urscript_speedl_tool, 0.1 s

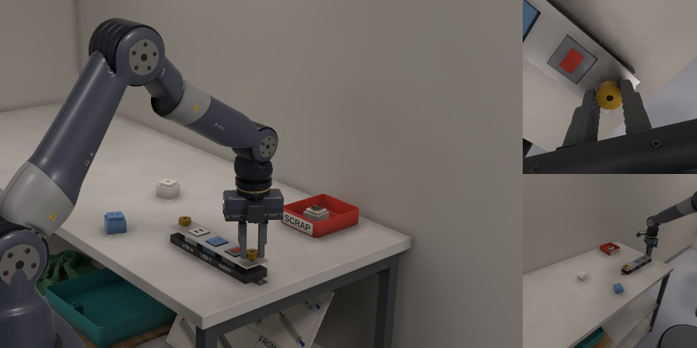R 2 713 1543, 1 100 0, 99 -1 15, 24. Base. Camera 772, 1 34 94, 100 -3 0

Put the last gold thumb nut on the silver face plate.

speedl(in_tool([0.000, 0.000, 0.000, -0.01, -0.01, 1.88]), a=5)
rq_move(255)
set_base([0.000, 0.000, 0.00])
